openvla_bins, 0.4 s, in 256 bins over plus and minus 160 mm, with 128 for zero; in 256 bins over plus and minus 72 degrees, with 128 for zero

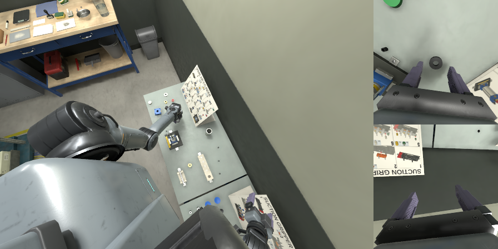R 342 378 579, 56 -18 81, -60 -76 25, 94. L -80 -49 1089, 0 33 95, 62 -74 25, 62. Base. Head 53 71. Camera 1063, 0 -32 -95

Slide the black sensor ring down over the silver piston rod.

128 128 128 128 128 128 255 127 128 130 128 128 128 169 128 128 128 128 128
